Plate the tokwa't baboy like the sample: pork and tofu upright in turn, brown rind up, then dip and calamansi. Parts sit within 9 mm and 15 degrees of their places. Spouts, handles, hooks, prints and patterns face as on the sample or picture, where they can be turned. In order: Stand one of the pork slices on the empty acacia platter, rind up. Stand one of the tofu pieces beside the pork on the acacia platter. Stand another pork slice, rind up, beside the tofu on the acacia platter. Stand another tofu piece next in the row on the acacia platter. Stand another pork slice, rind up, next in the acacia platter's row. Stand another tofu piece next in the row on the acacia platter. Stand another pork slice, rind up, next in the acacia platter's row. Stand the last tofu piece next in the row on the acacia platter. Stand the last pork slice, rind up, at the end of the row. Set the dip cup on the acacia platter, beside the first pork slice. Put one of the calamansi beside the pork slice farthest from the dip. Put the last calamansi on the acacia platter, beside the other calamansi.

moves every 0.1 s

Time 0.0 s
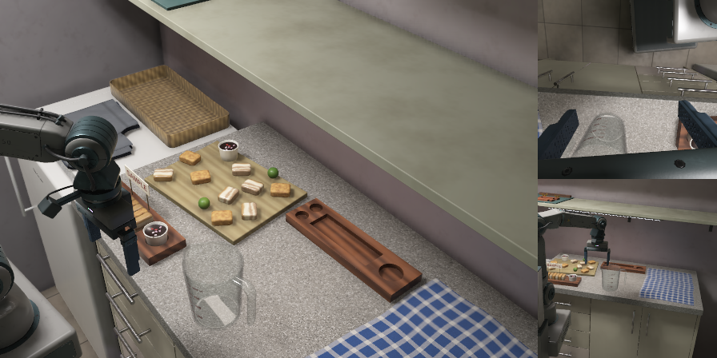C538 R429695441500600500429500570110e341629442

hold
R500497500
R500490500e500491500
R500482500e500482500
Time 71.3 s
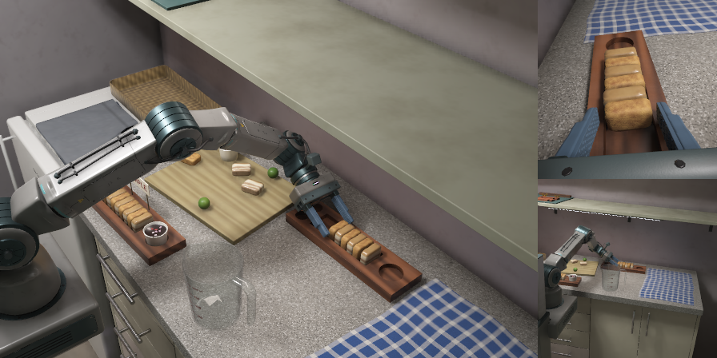C538 R538743512551550430420500441064e450669503

hold
R500499500
hold
hold
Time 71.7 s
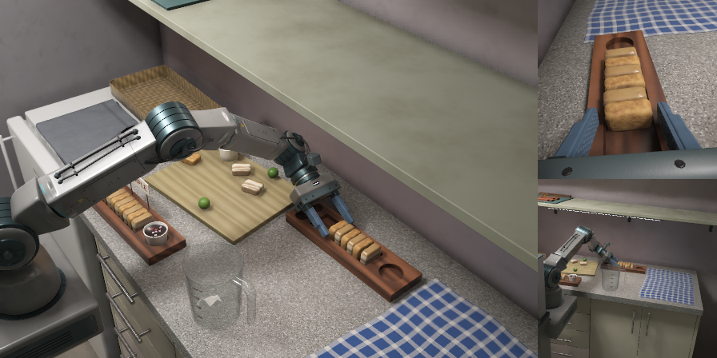C538 R538743512551550430420500441064e450669503

hold
R498496503
R496491506500501499500
R493486510503504497500
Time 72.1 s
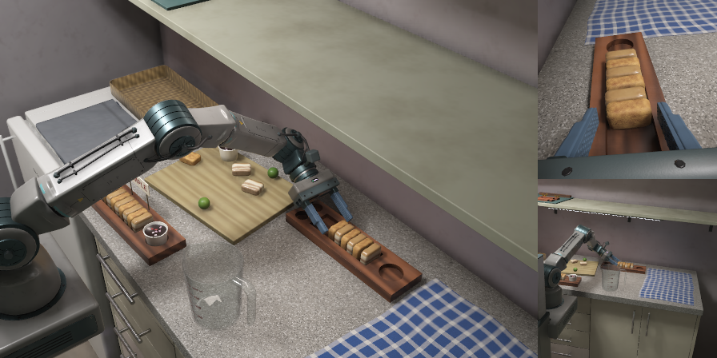C538 R537741514551550430419501441064e449668504

R491483512508508493500
R488484514515515487500
R486487515520522481500
R485490517522526478500
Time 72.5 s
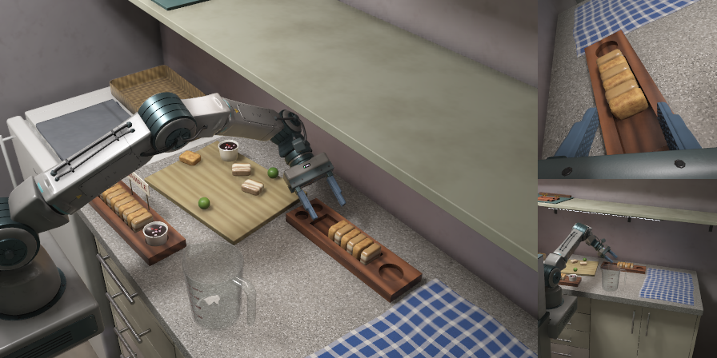C538 R532735520545556430411530466064e446665506

R485490518522528478500
R485491518521529478500
R485493518520529478500
R484494518518530479500
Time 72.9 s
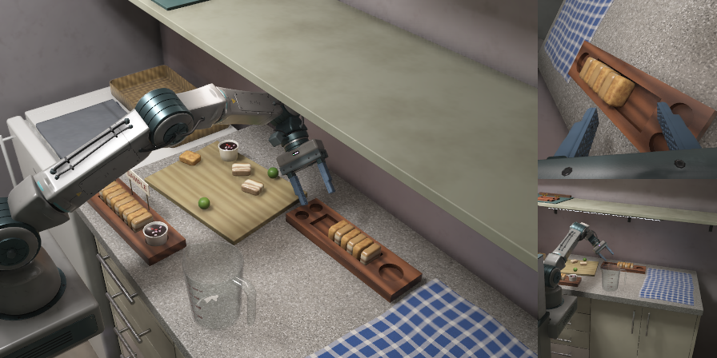C538 R525732527535564432421560516064e444665509

R484494518517531479500e498505507
R484495518516532479500
R484496518516532479500
R484496518515533479500
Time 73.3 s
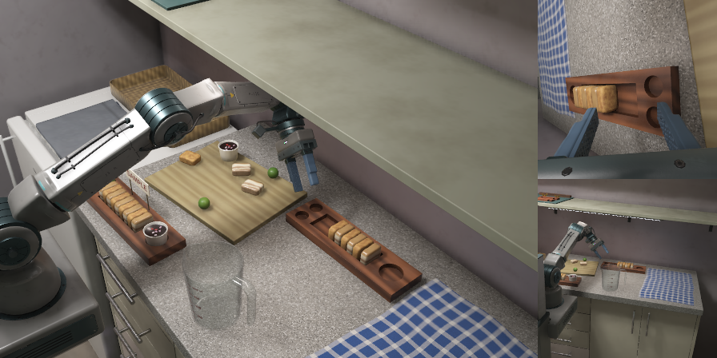C538 R519729535524572434459569560064e443667513

R483496519513534480500
R484497518512534480500
R484497518511535480500
R483498518510536481500
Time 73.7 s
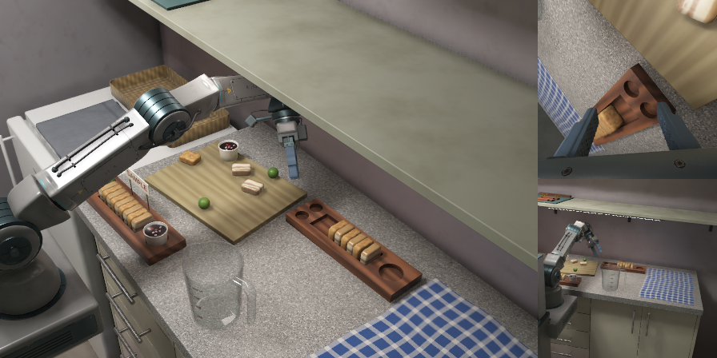C538 R512728542512577438515561578064e442669518

R483499519509536482500
R483500518507536482500
R482499517506537482500
R482501518505537483500
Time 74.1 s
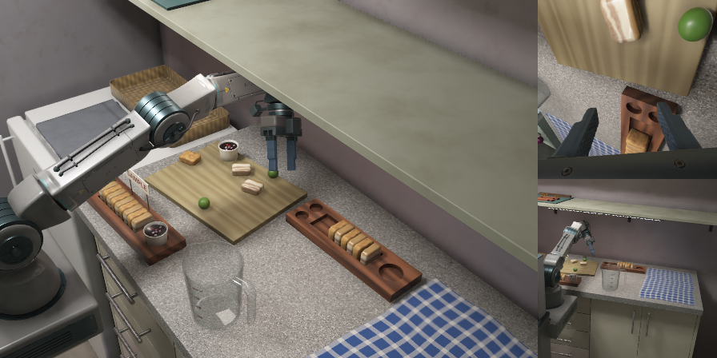C538 R504728550501582442566543562064e440674522

R483501518504538484500
R482503517503538484500
R482504516502539484500
R482505515501539485500
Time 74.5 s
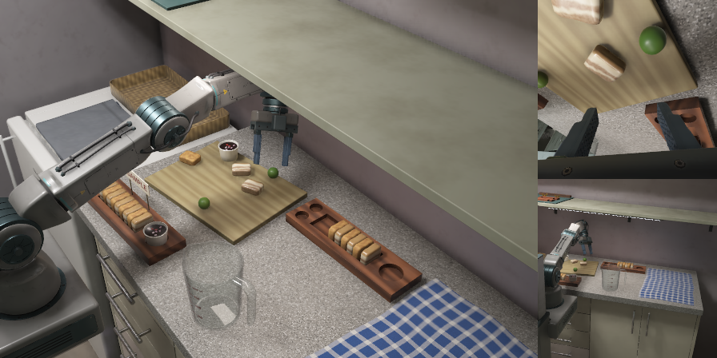C538 R497729557489585448596522516064e439679526

R482508515499539486500
R483511512498539487500
R484514509497538488500e502498495
R488512504498529491500e504492492
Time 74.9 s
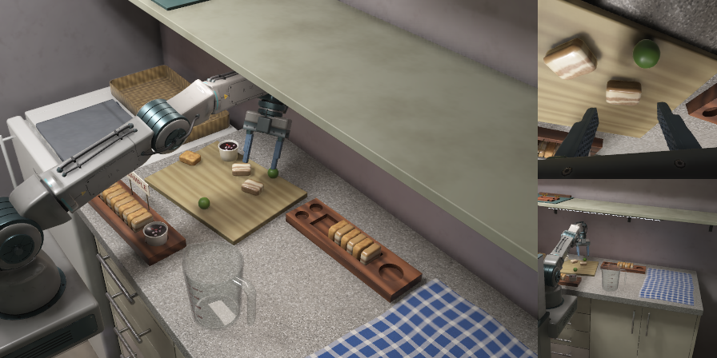C538 R490734562478586454593504463064e439681527

R493511501498519494500
R496507500499510497500
hold
hold
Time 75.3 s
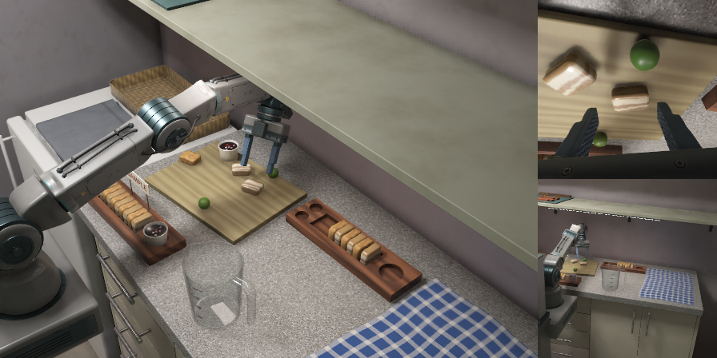C538 R488736562476587456588500452064e440679526

hold
R500506498500499500500
R500513495
R499518491
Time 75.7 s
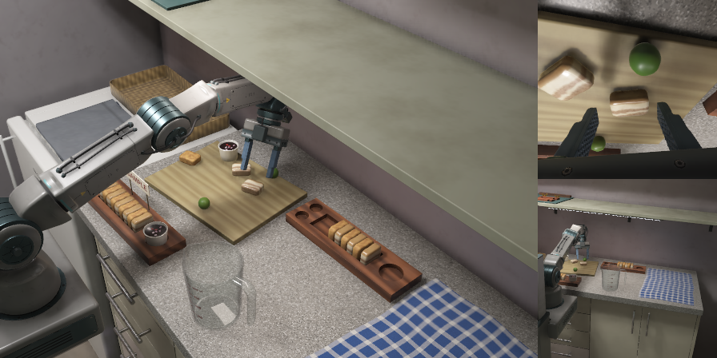C538 R488739560476587456588500452064e440678525

R498519490
R497515492
R498510495
R499505497
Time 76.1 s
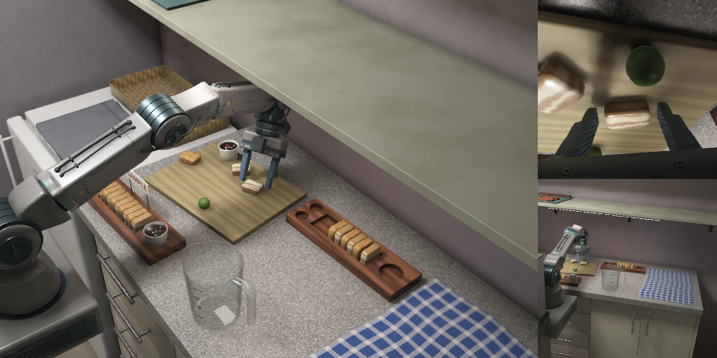C538 R487745557476587456588500452064e441675522

hold
R500500500
hold
R500500500500499500481
hold
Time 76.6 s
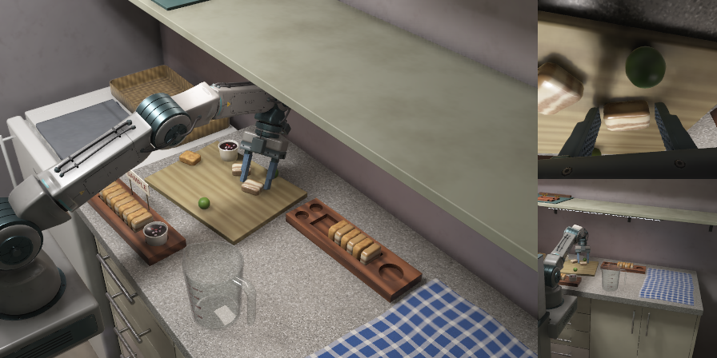C538 R487745557476587456588500453046e441674522

hold
R500500500500500500497
hold
hold
R500499500
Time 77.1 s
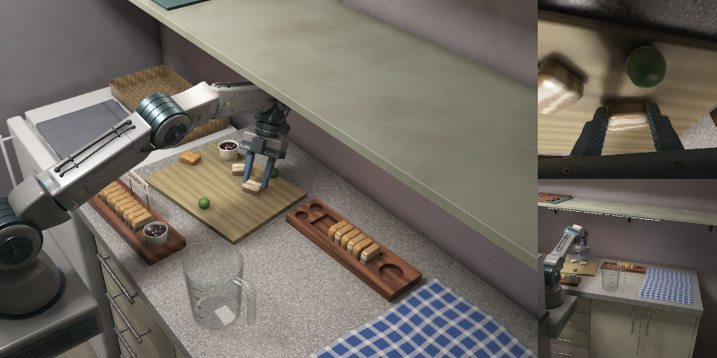C538 R487745557477587456588500453043e441674522

R500491500
R500482500
R500475500e494490502
R499474500
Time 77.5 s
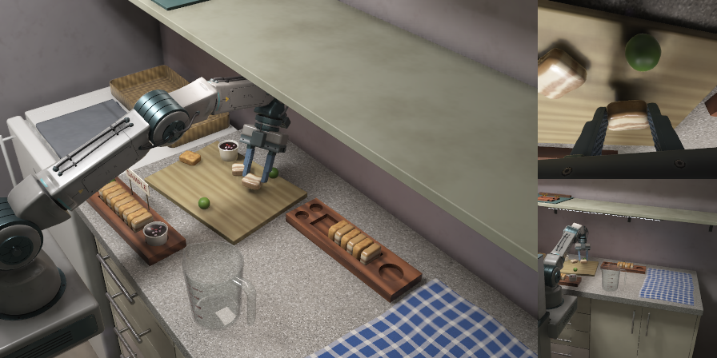C538 R487739557477587456588500453043e440672522

R499483500
hold
hold
R500500500
hold
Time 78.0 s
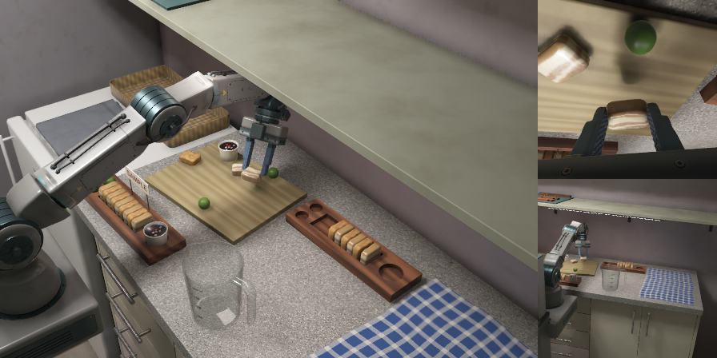C538 R487735557477587456588500453043e439670522

hold
R502497499501496501500
R504493496501491503500
R508491492502480506500
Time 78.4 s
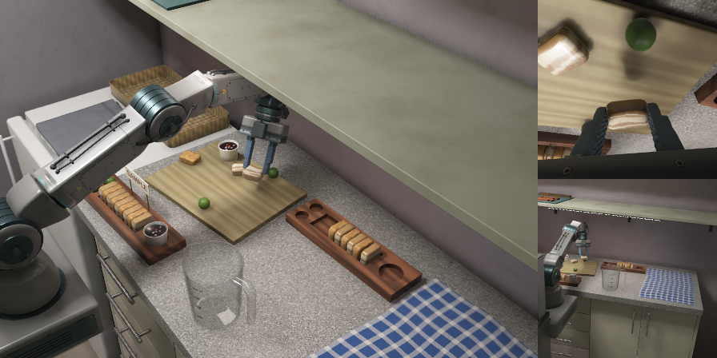C538 R489733556478586455592503461043e439670522

R512492489503469510500
R515493487503462512500
R517494486501460513500
R517495485500460514500
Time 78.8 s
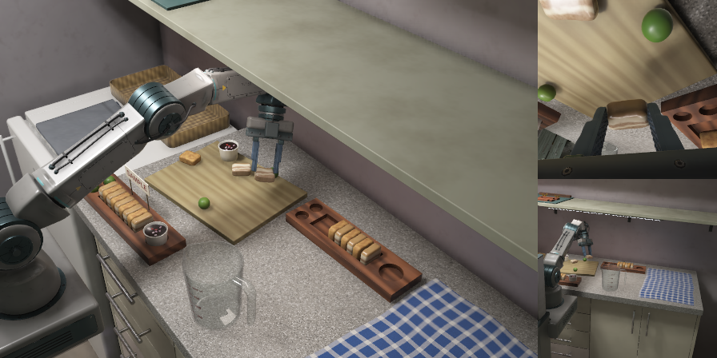C538 R495730551490585449597521514043e439667520

R516497486499460515500
R516497486498461515500
R516497486497461516500
R517498485495462516500e504496490
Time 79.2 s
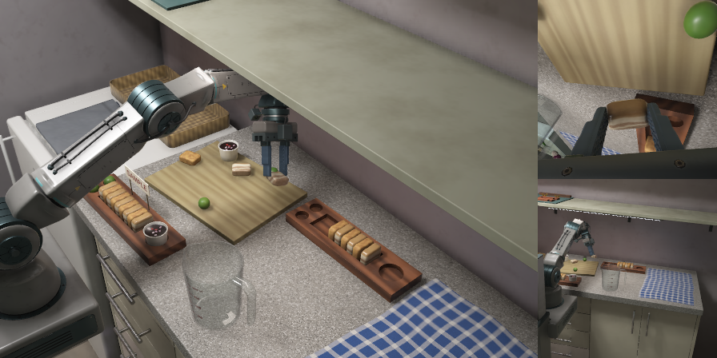C538 R502729545502583444568541561043e439665517

R517499485494462517500
R517499486493462517500
R517499486492463518500
R516500486490464518500
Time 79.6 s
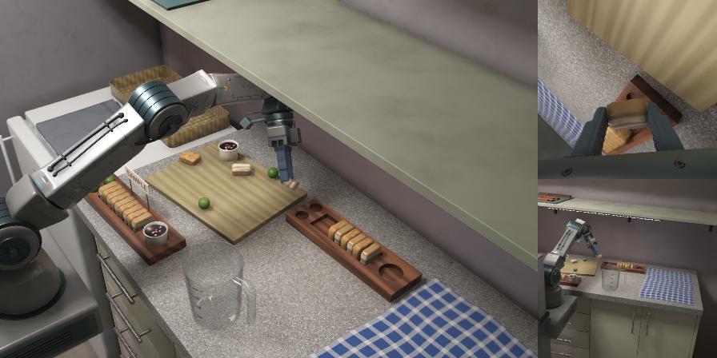C538 R509729539514578439516559579043e441663514

R516501485489464518500
R516500485488464519500
R516500485487465520500e505498490
R517502486485466520500
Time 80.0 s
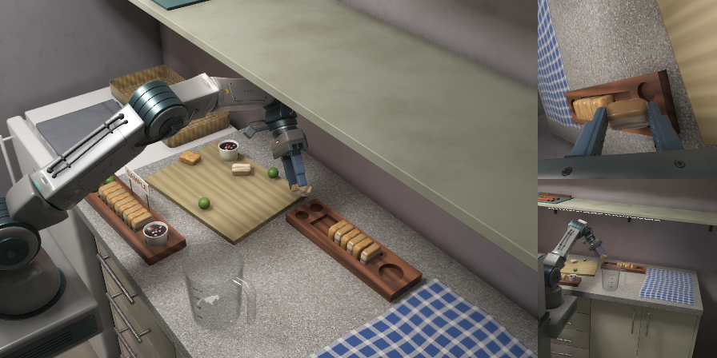C538 R516730533525573436460568561043e442661510

R517503486484466520500
R516503486483467520500
R516502485482468520500
R517504485481469520500
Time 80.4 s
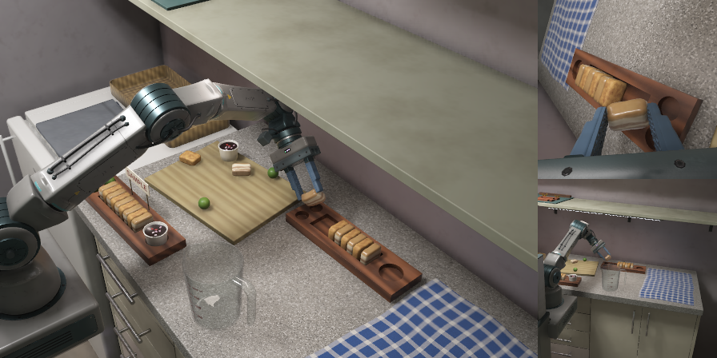C538 R523731527537565434422561516043e443661507

R516505486480470521500
R515506486479471521500e505502492
R515506486478471521500e505501491
R515508486477472521500
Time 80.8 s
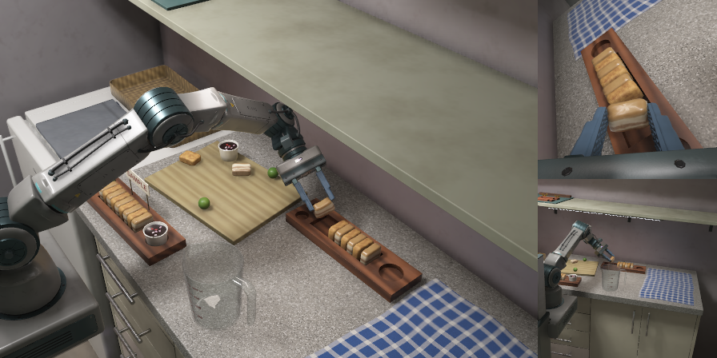C538 R529734522548557433412532465043e445662504

R514509487476473521500
R511510489479478517500
R508510491486485511500
R505507495493493506500
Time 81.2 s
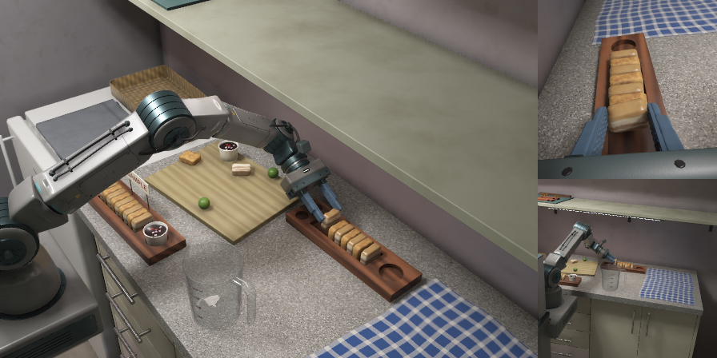C538 R533738517555550434422502437043e446663503

R502503498497498502500
hold
hold
hold
hold
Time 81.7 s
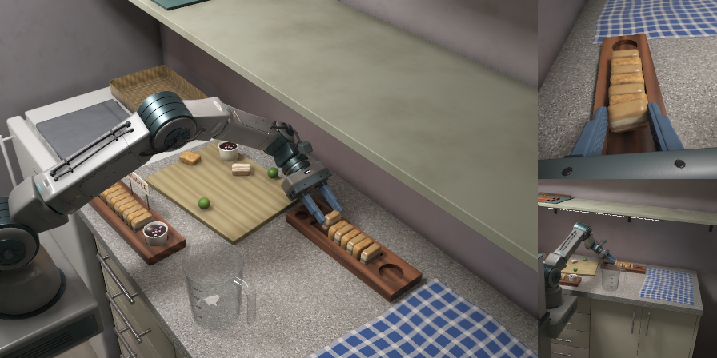C538 R534738517555550433423500436043e447664504

hold
R500503499500502500500
R502506497500504500500
R503509496
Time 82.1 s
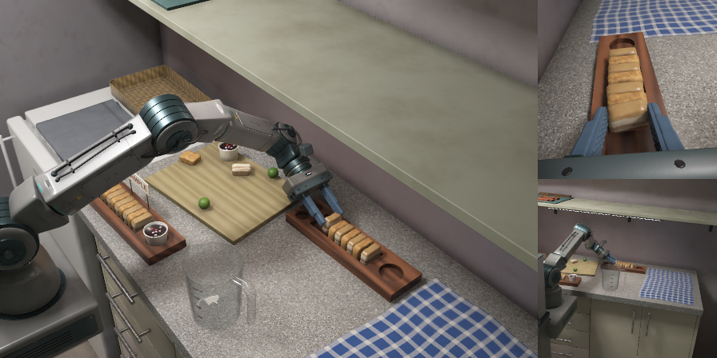C538 R534740517553550431421500439043e447665504

R503509497500502500500
R501508498
R501506499
R501503499
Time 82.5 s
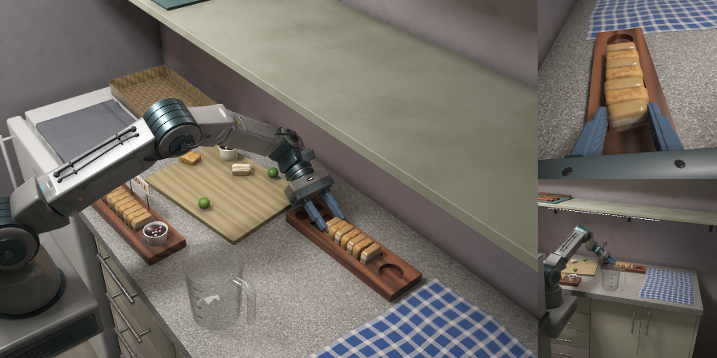C538 R535743516552550431420500440043e448668505

hold
hold
hold
R500501500500500500521
hold
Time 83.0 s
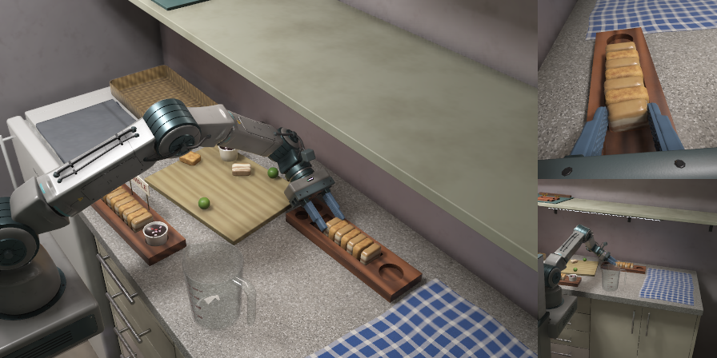C538 R535743516552550431420500440045e449668505

hold
hold
hold
hold
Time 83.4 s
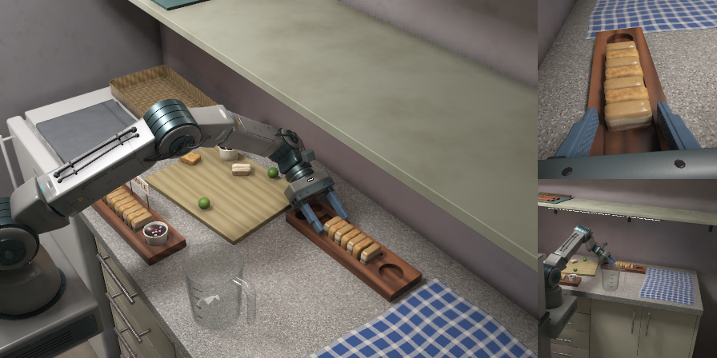C538 R535743516552550431420500440064e449669505

R498495502
R495490506501500500500
R488483513504500499500
R481480519508501497500e490478496
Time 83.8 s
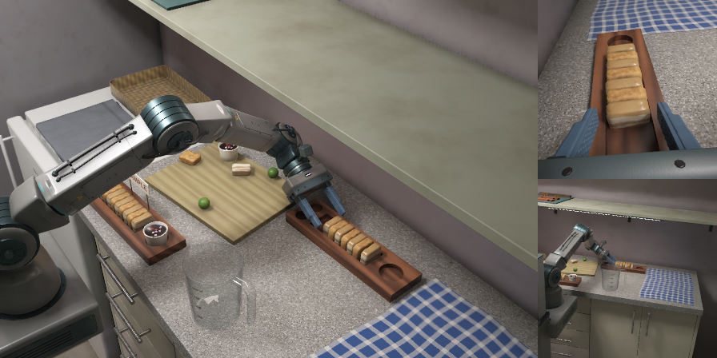C538 R533740518552551432420502440064e447665505

R470481524514502496500
R462485528520503494500
R457487529524505494500
R455490529525506495500
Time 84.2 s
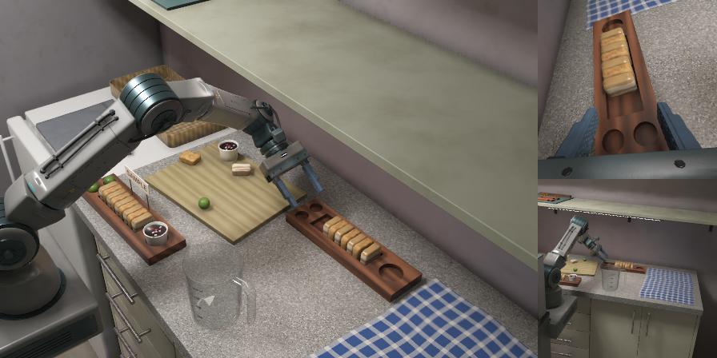C538 R518732529554563444419523447064e439651501

R455493529525506496500e480469486
R455494529525507497500
R454495529525508498500
R454496528524508499500
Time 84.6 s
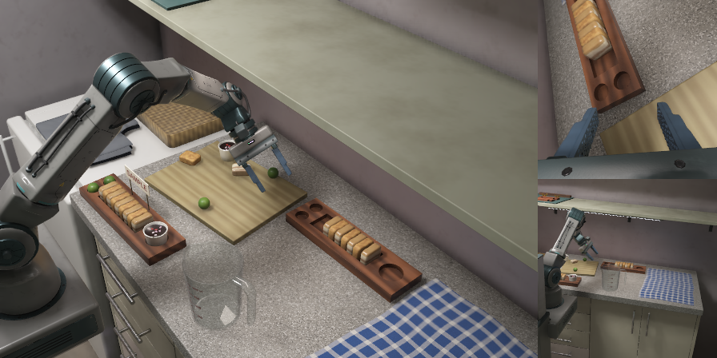C538 R499729541553577464416543467064e430638496

R454497529524508500500
R455497529524509501500e480481489
R454498529524510502500e482483490
R454499529524510503500
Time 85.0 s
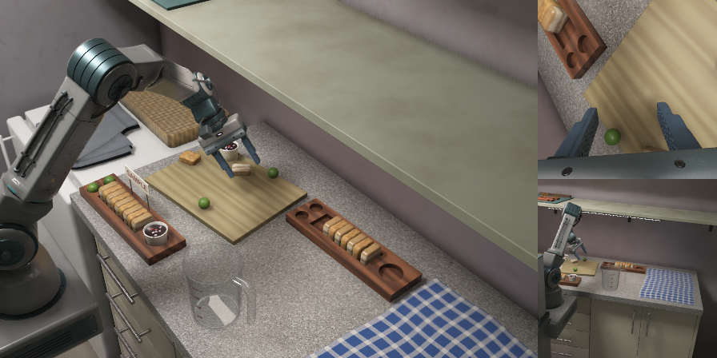C538 R479728553549586486413549495064e422630492

R455500529524510504500
R455501529523510505500
R455502530523510507500
R455503531522510508500
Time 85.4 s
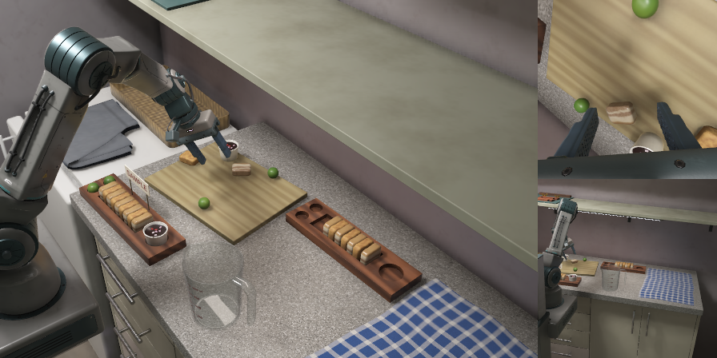C538 R460728565542590509411539523064e413624491

R456505531522510509500e489495501
R458508531522510509500e491497503
R464512529521510510500
R472514526520510511500
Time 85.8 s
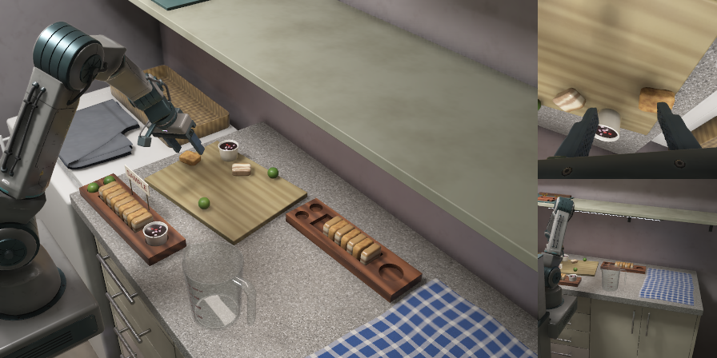C538 R443731578533589531412517545064e409623493

R485513518515507509500
R495511510510504506500
R499507504505502503500
hold
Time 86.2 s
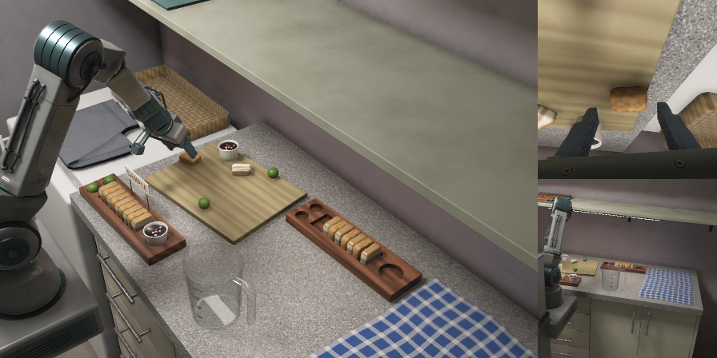C538 R438736583527587542415500553064e408624496

hold
hold
hold
R502505502
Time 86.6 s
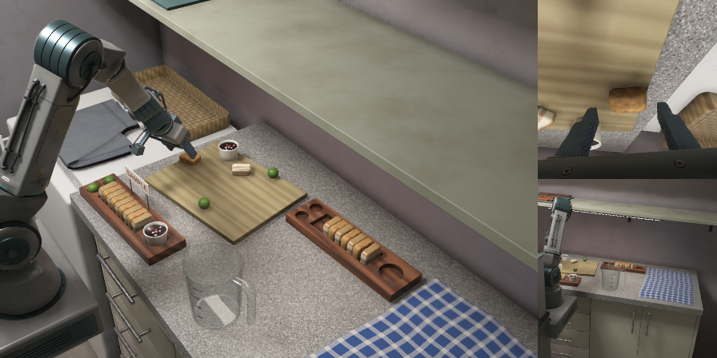C538 R438736583527587542415500553064e408624496

R504511505500501500500
R505517508
R505519510
R505516507
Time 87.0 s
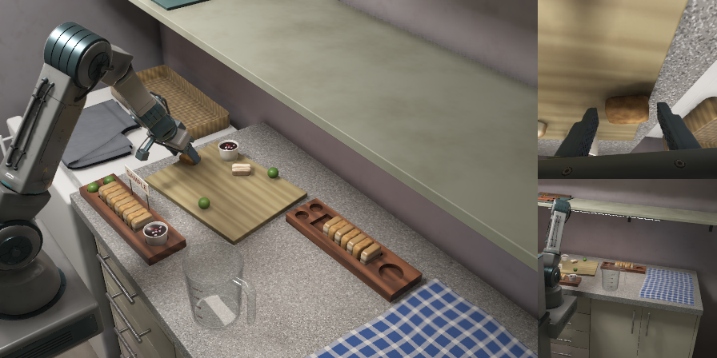C538 R440743586527587542416500554064e410627502

R504510505
R502504502
hold
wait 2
R500500500
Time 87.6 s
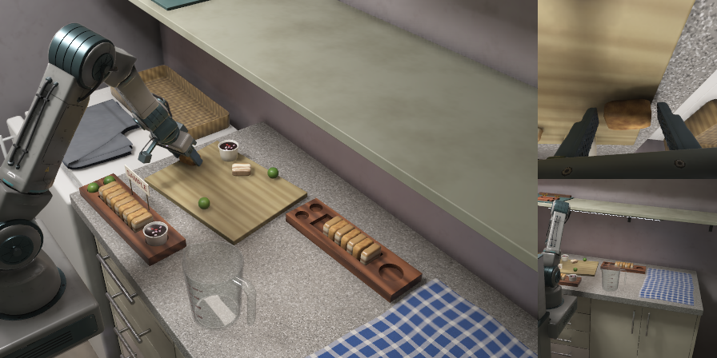C538 R441745587527587542416500554064e411629504

R500500500500500500481
hold
hold
R500500500500500500497
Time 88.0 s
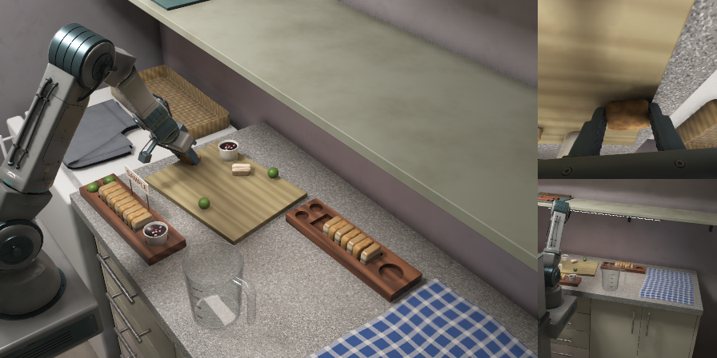C538 R441745587527587542416500554046e411629504

hold
hold
R500495500
R500487500
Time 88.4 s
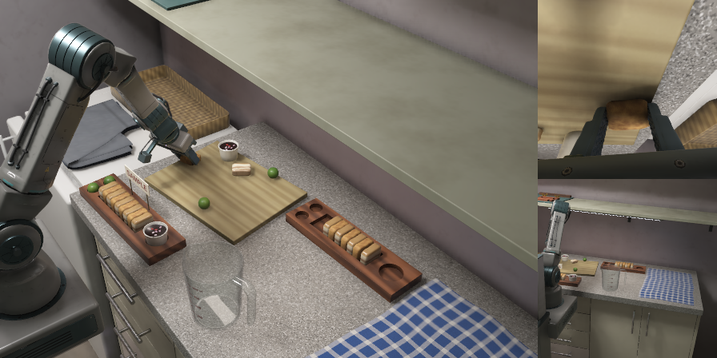C538 R441745587527587542416500554043e411628504

R500478499
R500474499
R499479499
R500489500
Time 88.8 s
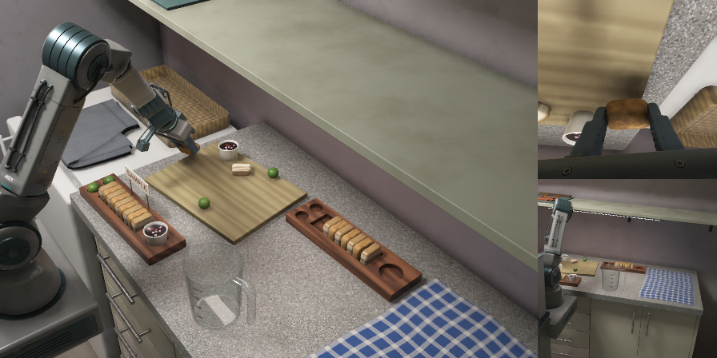C538 R441735587527586542416500554043e411625498

hold
hold
hold
hold
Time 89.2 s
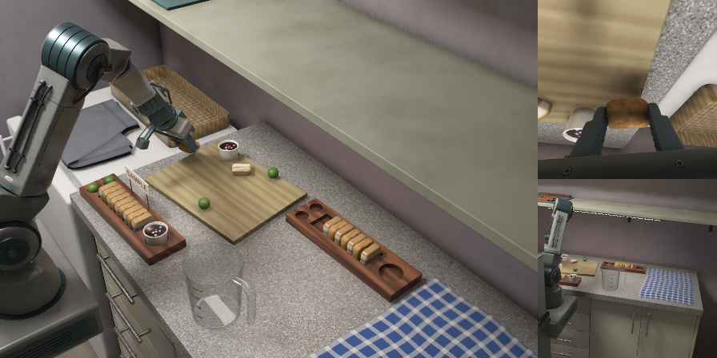C538 R441735587527587542416500554043e411625497

R503497498497499498500
R508494494494497496500
R517492487488494493500
R526492479483491490500
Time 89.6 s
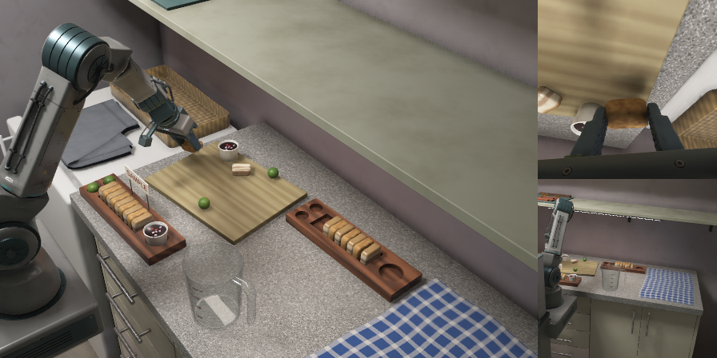C538 R444733584531588536414510549043e412625496

R535492473480489489500e512504493
R541493469479489489500e513505493
R545494467478489490500
R545496467477489491500
